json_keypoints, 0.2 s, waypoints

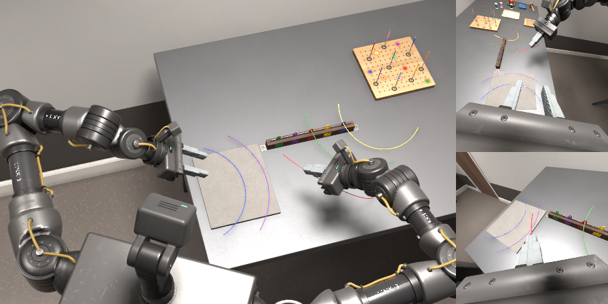R 551 -229 954, 24 75 -62, 95 -30 0, 0. L 436 29 1056, 28 -76 -59, -94 -34 0, 40. Base. Camera -308 -214 2483, 48 12 -87, 26 -96 2
{"right": {"points": [522.8, -319.4, 1028.2, 541.7, -226.5, 954.1, 560.8, -232.5, 954.1]}, "left": {"points": [402.9, 120.2, 1126.3, 408.0, 18.7, 1055.8, 464.4, 39.3, 1055.7]}, "base": [0.0, 0.0, 0.000]}

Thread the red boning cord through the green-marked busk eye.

{"right": {"points": [522.1, -286.1, 985.3, 555.4, -198.4, 909.7, 573.2, -207.4, 909.8]}, "left": {"points": [403.4, 120.1, 1125.7, 408.4, 18.6, 1055.4, 464.8, 39.1, 1055.4]}}
